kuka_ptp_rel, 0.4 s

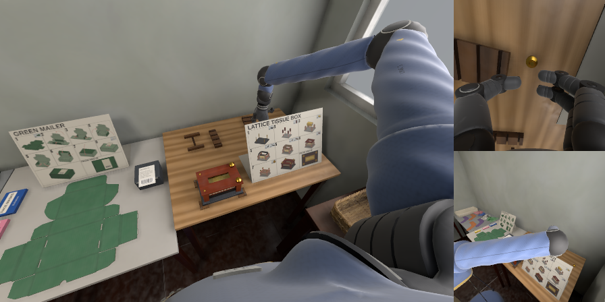R joints 101 48 -128 86 -61 10 -55, 816 -475 870, -1 1 -100, -100 -5 1, 28, tips 0 -26 158, 15 24 160, -15 25 160. Torso joints 770. Base. Head -19 48. Camera 132 -34 1583, 63 -22 -75, -33 -94 0

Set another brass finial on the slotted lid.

PTP_REL {A1 -1.74, A2 1.83, A3 2.75, A4 -1.88, A5 -1.86, A6 -0.67, A7 -14.53}
GRIP(27.5)
SET_torso({t1 -4.8})
